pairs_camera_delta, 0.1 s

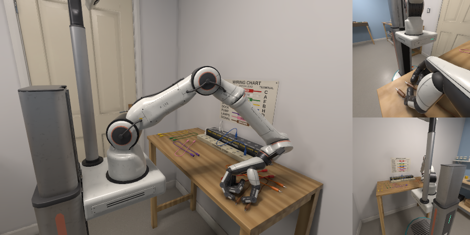R 237 326 655, -23 92 -31, -93 -10 36, 7, tips 24 46 155, 25 87 157, 9 62 105, -14 57 94, -31 56 85. Base. Camera 472, 1 -97 -24

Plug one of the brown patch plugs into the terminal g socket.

position x=+0 y=+6 z=+1 rotation rx=+0.0 ry=+0.0 rz=+0.1 grip=-1 thumb thumb_x=+0 thumb_y=+0 thumb_z=+0 index index_x=+0 index_y=+0 index_z=+0 middle middle_x=+0 middle_y=+0 middle_z=+0 ring ring_x=+0 ring_y=+1 ring_z=+0 little little_x=+1 little_y=+0 little_z=-1 | base forward=+0 left=+0 turn_left=+0.0
